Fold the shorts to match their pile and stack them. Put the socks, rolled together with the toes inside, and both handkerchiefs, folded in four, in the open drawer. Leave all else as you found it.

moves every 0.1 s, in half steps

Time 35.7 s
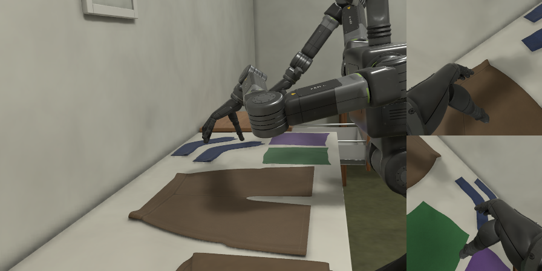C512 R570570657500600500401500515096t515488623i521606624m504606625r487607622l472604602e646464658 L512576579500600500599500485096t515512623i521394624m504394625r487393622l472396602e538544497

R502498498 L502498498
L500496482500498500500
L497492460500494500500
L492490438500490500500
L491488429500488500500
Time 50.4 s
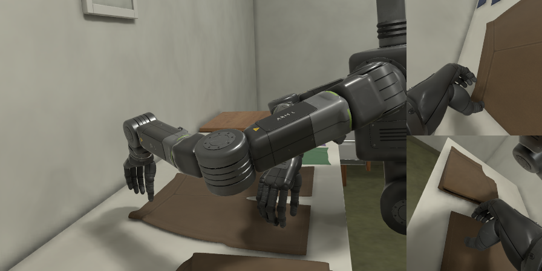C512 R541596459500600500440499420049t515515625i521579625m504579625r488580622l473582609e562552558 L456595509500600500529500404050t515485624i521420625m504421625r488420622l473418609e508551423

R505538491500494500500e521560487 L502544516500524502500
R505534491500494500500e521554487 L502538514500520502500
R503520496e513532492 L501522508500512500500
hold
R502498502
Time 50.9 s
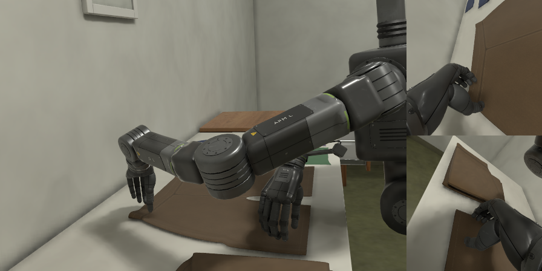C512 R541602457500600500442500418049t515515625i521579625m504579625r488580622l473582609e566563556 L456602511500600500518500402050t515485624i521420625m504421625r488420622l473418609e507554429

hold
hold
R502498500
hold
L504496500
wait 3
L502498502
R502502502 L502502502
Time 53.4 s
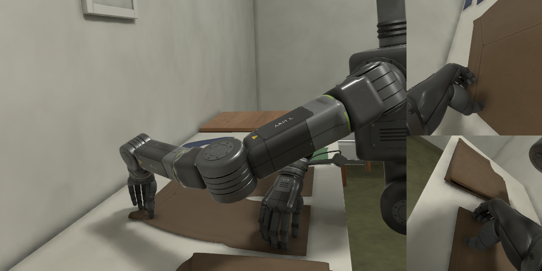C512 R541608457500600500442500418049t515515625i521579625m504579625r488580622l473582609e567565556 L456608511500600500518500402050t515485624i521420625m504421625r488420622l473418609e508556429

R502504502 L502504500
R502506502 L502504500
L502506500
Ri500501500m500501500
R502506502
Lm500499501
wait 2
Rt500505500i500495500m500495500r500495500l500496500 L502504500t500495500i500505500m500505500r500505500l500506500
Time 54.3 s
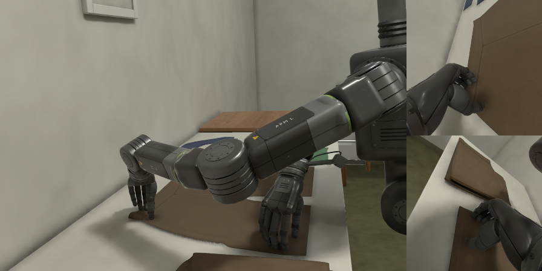C512 R541608457500600500442500418050t515514624i521579625m504579625r488580622l473582609e567566556 L456608511500600501518501402050t515486624i521421625m504421625r488420622l473418609e508557429

R504504503 L502504502
R505504505i500495500r500495500l500496500 L502506504t500495500i500505500r500505500
R505504507t501505500i500495500m500495500r500495500l500496500 L500506504t500495500i500505500m500505500r500505500l500505500
R505504507i500495500m500495500r500495500l500496500 L500506504i500505500r500505500l500505500
R507504507t500505500i500495500m500495500r500495500l500496500 L500506504t500495500i500505500m500504500r500505500l500505500
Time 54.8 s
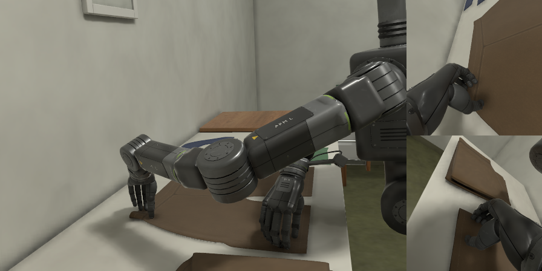C512 R542608458500600500442500418040t515518625i521573625m504573625r488573622l473576609e567566556 L456608513500600501518501402040t515482625i521426625m504427625r488427622l473425609e508557430

R507504507t500505500i500495500m500495500r500495500l500496500 L502506504t500495500i500505500m500504500r500505500l500505500
R505506507t500505500i500495500m500495500r500495500l500496500 L502506504t499494500i500505500m500504501r500505500l500505500
R505506507t501505500i500495500m500495500r500495500l500496500 L501506506t499493500i500505500m500504501r500505500l500505500
R505506507t501505500i500494500m500495500r500495500l500495500 L501506506t499493499i500506500m500505500r500505500l500505500
R505506507t500505500i500494500m500495500r500495500l500495500 L500506504t499492499i500506500m500505500r500505500l500505500
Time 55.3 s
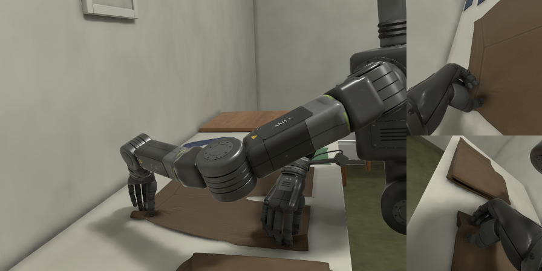C512 R543608459500600500442499418026t515524624i521565626m504566625r488565622l472569609e568566558 L455608514500600501518500402029t516477625i521433626m504433625r488435622l473434609e508557432

R505504507t500505500i500494500m500495500r500495500l500495500 L500506504t499492499i500506500m500505500r500505500l500505500
R507504507t500505500i500494500m500495500r500495500l500495500 L500506504i500506500m500505500r500505500l500505500
R505506507t500505500i500494500m500495500r500495500l500494500 L502506504t500495500i500506500m500505500r500505500l500505500
R505506507t500505500i500494500m500495500r500494500l500494500 L502506504t500495500i500506500m500505500r500505500l500505500
R505506507t500506500i500493500m500495500r500494500l500494500 L500506504t500494500i500507500m500505500r500505500l500505500
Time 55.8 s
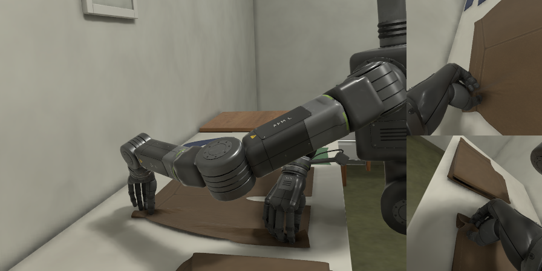C512 R543608461500600499442499418012t515530625i521557626m504559626r488557622l472561610e568566559 L455608516500600501518501402015t515471625i521440626m504440625r488443622l472442609e507557433

R507504507t500506500i501493499m500495500r500494500l500494500 L500508504t500492499i500507499m500505500r500506500l500505500
R507506507t500506500i501492499m500494500r500494500l500494500 L500508504t500492499i500508499m500505500r500506500l500505500
R505506507t501507500i500493498m500494500r500494500l500494500 L500506502t500497499i500508499m500505500r500506500l500505500
Rt501507499m500494499l501494500 Li500507499m500505500r500505500l500505500
R502506504t501503499m500493499r500497499 L502506500i500507498m500506500
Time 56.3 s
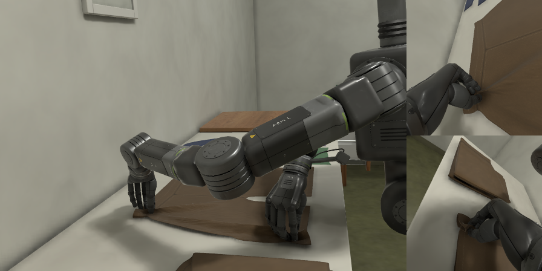C512 R544608462499600499442499418002t514535625i521551626m504552626r487549622l472552610e568566560 L455608517500600500518500402007t515469625i521448626m504447626r487451622l472449609e507557435

Rt502517494i499490496m501495497 Lm500506499
Rt504529488i498484493m501492495 Lt500495499i499503499m500501499
Rt506539481i497479490m501490494 Lt501482495i499508497m500502498
R502504502 Lt503469489i498514494m500505497
Lt505462482i498519490m501509495
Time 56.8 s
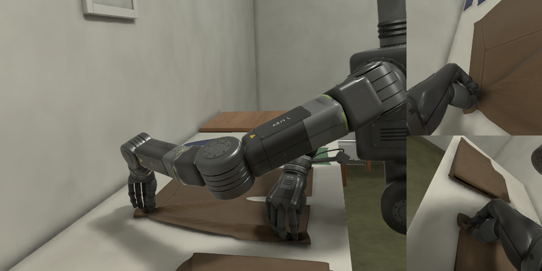C512 R544608462500600500442499418000t513536625i522550626m503552626r487548622l473549610e568566560 L455608517500600500518500402001t515467625i521452625m504450625r488453622l472451609e507557435

Lt505463482
Li498519490
Lt505465483i498520490
R502500502 L500500500
R502492504e504508500 L500494502
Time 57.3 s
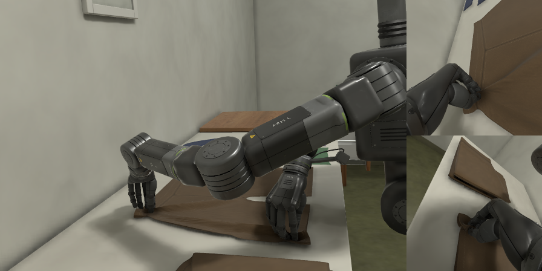C512 R544608462500600500442500418000t513537625i522550626m503552626r487548622l473549610e568566560 L455608517500600500518500402000t515465624i521450625m506450625r488453622l472451609e507557435

R503482506e510516499 L502486504
R505472505e508514499 L503478506500502502500
R507468507 L503470506
R507466507 L505470505
R505466507e488476503 L505470505
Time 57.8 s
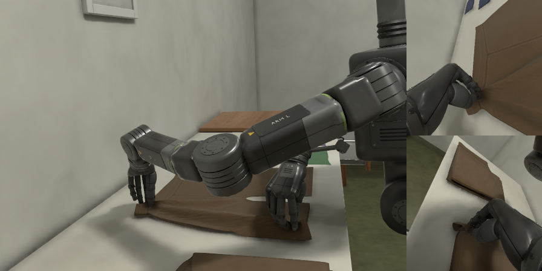C512 R545602464500600500442499418000t512537624i522550626m503552626r487548622l473549610e569568561 L455603518500600500517500401000t515464624i521450625m506450625r488453622l472451609e506555434

R505466505e485470506 L503472506
R503470506500500498500e488476503 L503474506
R505474505e492484501 L505478505
R504482503 L504484503
L502490502
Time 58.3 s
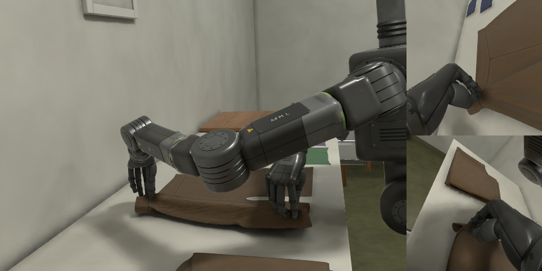C512 R545595465501600499442500418000t512537624i522550626m503552626r487548622l473549610e567562562 L456598519500600500517500401000t515464624i521450625m506450625r488453622l472451609e506553435

R502496500
hold
hold
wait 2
R505482507 L505490505
R508466517e490468515 L505482509
